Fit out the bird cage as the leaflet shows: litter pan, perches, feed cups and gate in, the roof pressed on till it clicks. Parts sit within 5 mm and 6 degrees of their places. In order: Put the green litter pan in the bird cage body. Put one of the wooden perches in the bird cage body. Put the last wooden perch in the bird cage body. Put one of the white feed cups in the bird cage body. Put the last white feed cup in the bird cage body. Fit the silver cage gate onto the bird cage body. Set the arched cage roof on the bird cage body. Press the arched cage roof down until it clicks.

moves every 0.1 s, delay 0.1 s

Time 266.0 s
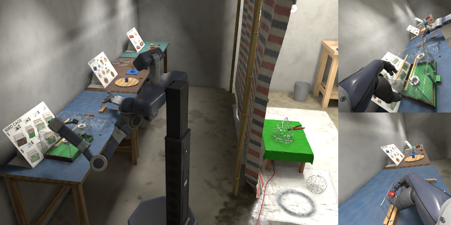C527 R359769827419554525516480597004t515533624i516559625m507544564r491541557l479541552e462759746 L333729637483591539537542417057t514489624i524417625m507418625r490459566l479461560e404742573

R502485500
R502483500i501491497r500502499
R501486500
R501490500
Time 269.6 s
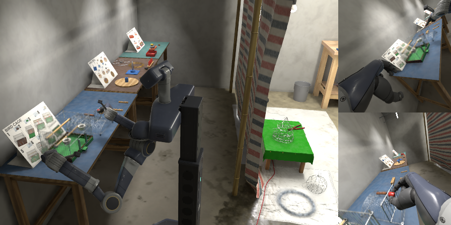C527 R375738717425550543537478590004t515533624i516559625m507545563r490543556l478541551e467764669 L355729548477591536550542424057t514489624i524417625m507418625r490459566l479461560e433742501

B466548520
B470543519
B473538516
B478532514
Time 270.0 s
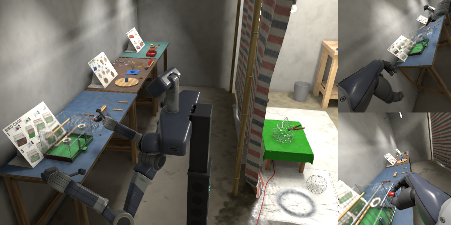C527 R377737685422550538531478592004t515533624i516559625m507545563r490543556l478541551e472764642 L368729515475591534554543427057t514489624i524417625m507418625r490459566l479461560e449742472

B483526511
B488518508
B493510504
hold
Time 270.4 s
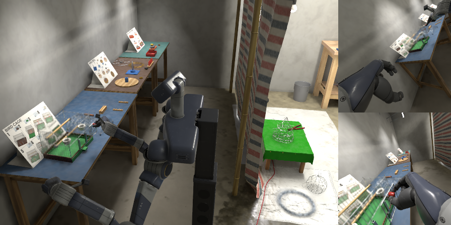C527 R378737670421550536529478593004t515533624i516559625m507545563r490543556l478541551e475764628 L374729499474590534556543429057t514489624i524417625m507418625r490459566l479461560e458742457

hold
hold
hold
hold
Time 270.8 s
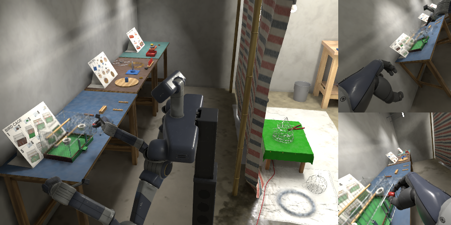C527 R378738671421550536529479593004t515533624i516559625m507545563r490543556l478541551e475764627 L374729501474591533556542429057t514489624i524417625m507418625r490459566l479461560e458742456

hold
hold
hold
hold
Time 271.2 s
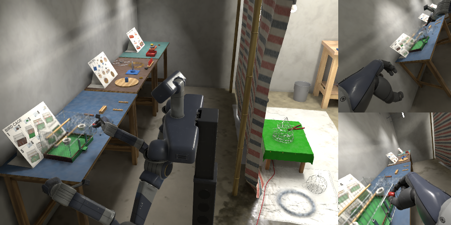C527 R378738670421550536529478593004t515533624i516559625m507545563r490543556l478541551e475764627 L374729500474591533556542429057t514489624i524417625m507418625r490459566l479461560e459742456

hold
hold
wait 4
R493500504498500500500
R484501507497499500500
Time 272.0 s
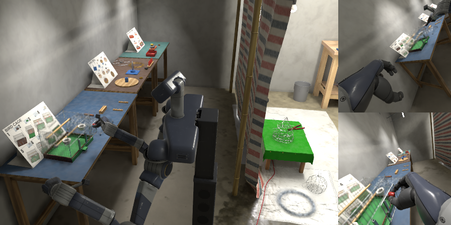C527 R378738670421550536529479593004t515533624i516559625m507545563r490543556l478541551e475764627 L374729500474591533556542429057t514489624i524417625m507418625r490459566l479461560e459742456

R479501509496498500500
R477501509496498500500
R477501509496499500500
R478501509495499500500
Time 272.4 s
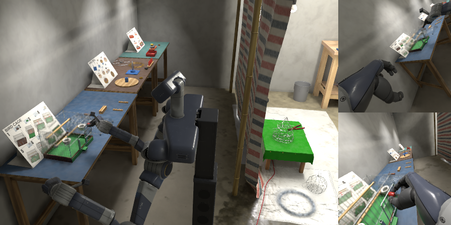C527 R368739674421552531526484595004t515533624i516559625m507545563r490543556l478541551e468760629 L374729500474591533556542429057t514489624i524417625m507418625r490459566l479461560e459742456

R482500508496499500500
R487500506497499500500
R492501504
R494501503
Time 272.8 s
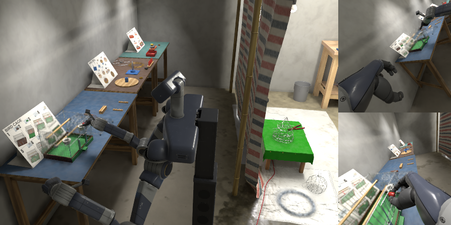C527 R360739677420554527525489596004t515533624i516559625m507545563r490543556l478541551e462755631 L374729500474591533556542429057t514489624i524417625m507418625r490459566l479461560e459742456

R495502502
R496501502
R498501501
R499500501
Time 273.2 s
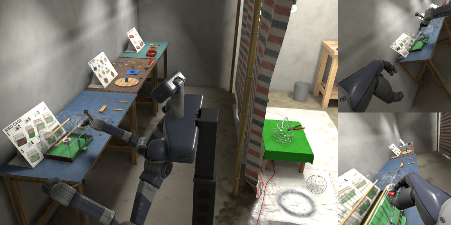C527 R357740677420554527525489596004t515533624i516559625m507545563r490543556l478541551e460754631 L374729500474591533556542429057t514489624i524417625m507418625r490459566l479461560e459742456

hold
hold
hold
R501501500
R500503501
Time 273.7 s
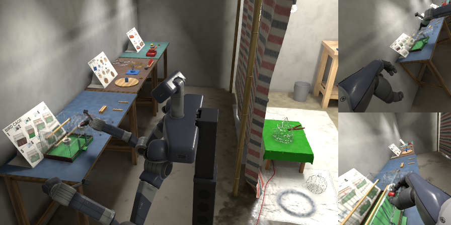C527 R357740677420554527525489596004t515533624i516559625m507545563r490543556l478541551e459754631 L374729500474591533556542429057t514489624i524417625m507418625r490459566l479461560e459742456

R500503501
R500503501
R501503500
R502502500
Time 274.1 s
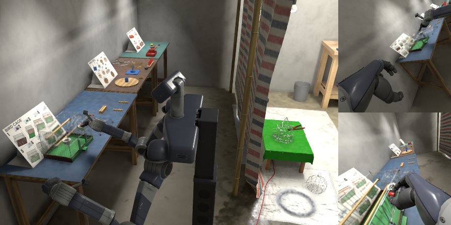C527 R356742678420554527525489596004t515533624i516559625m507545563r490543556l478541551e460754631 L374729500474591533556542429057t514489624i524417625m507418625r490459566l479461560e459742456

hold
hold
R503499502
R503499504
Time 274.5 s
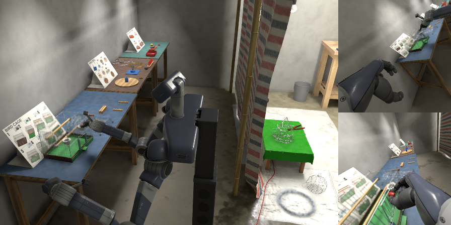C527 R356743678420554527525489596004t515533624i516559625m507545563r490543556l478541551e460754631 L374729500474591533556542429057t514489624i524417625m507418625r490459566l479461560e459742456

hold
hold
R501500499502500499500
R500500498503500499500
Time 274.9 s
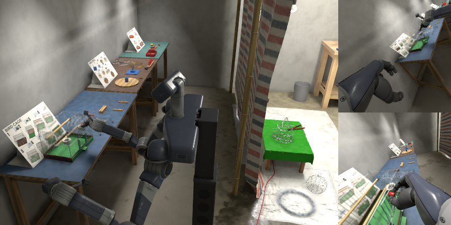C527 R357743678421554527525489596004t515533624i516559625m507545563r490543556l478541551e460754631 L374729500474591533556542429057t514489624i524417625m507418625r490459566l479461560e459742456

R499501498503500499500
R499501498503500499500
R500501497503500499500t500509497
R501502497503500499500
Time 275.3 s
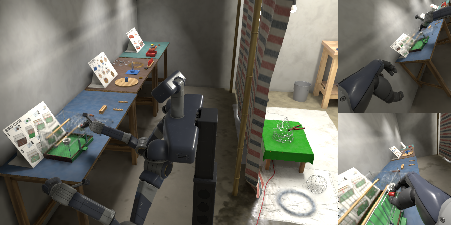C527 R356743677422554530525483595004t515533624i516559625m507545563r490543556l478541551e460754631 L374729500474591533556542429057t514489624i524417625m507418625r490459566l479461560e459742456

R502502498502500500500
R502500499502500500500
R501499500501500500500
hold
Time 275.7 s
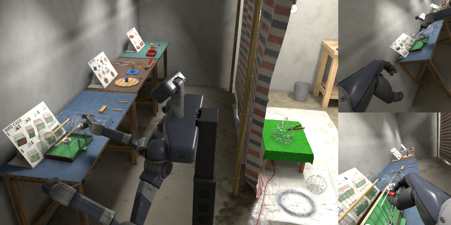C527 R356744677422554532525480595004t515533624i516559625m507545563r490543556l478541551e461755630 L374729500474591533556542429057t514489624i524417625m507418625r490459566l479461560e459742456

hold
hold
R501503500
R500506500
R500510500499500499500
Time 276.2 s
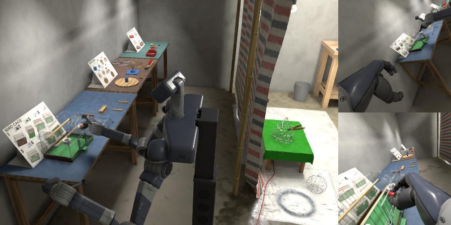C527 R356744677422554532525480595004t515533624i516559625m507545563r490543556l478541551e461755630 L374729500474591533556542429057t514489624i524417625m507418625r490459566l479461560e459742456

R500512500499500498500
R500516500
R501519500
R502520501
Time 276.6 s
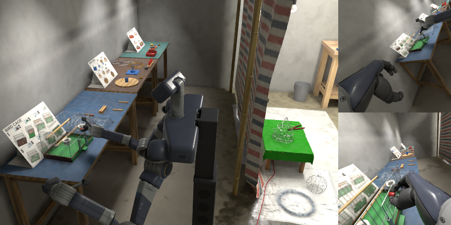C527 R355750676423556531525481595004t515533624i516559625m507545563r490543556l478541551e462756630 L374729500474591533556542429057t514489624i524417625m507418625r490459566l479461560e459742456

R501519501
R501515501
R501510500
R502507500
